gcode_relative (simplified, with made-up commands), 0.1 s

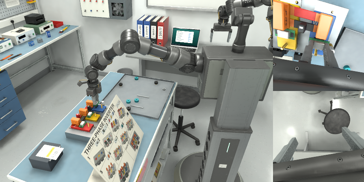R 457 -3 347, 0 0 -100, 0 100 0, 110. L -37 822 116, -1 0 -100, 98 -19 -1, 25. Base. Camera -1118 423 928, 83 10 -55, 11 -99 -3

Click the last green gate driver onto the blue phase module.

T2 G91 G1 X0.7 Y-0.1 Z-4.1 A0.0 B0.0 C0.0 S0.0
